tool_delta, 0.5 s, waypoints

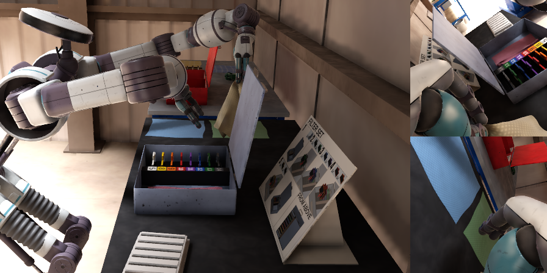R -14 555 1754, 59 81 1, -3 1 100, 119, tips 21 -13 152, 30 126 155, 6 130 155. L 146 385 1753, 0 100 0, -2 0 100, 0, tips 21 -51 151, 29 -69 154, 6 -67 152. Base. Camera 1535, 1 34 94, 100 -3 0

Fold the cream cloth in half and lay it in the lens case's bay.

R465490506500477500500t500500500i500503499m500500500 L500500500t504474488i500519492m500505497
